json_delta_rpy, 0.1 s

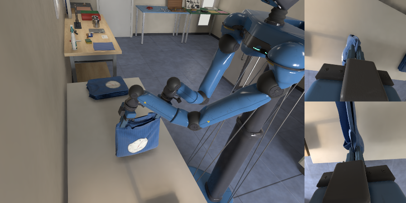R 471 -34 316, 31 7 -95, 36 -93 5, 9. L 669 44 315, 29 0 -96, 35 -93 11, 8. Base. Camera 645 816 1061, -13 -79 -60, -99 8 10

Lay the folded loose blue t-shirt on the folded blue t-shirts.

{"right": {"position": {"x": -0.7, "y": -11.3, "z": 5.9}, "rotation": {"roll": -0.9, "pitch": -1.1, "yaw": 3.0}, "grip": 0.05}, "left": {"position": {"x": -6.2, "y": -0.7, "z": 5.9}, "rotation": {"roll": -0.9, "pitch": -0.5, "yaw": 3.2}, "grip": 0.05}}
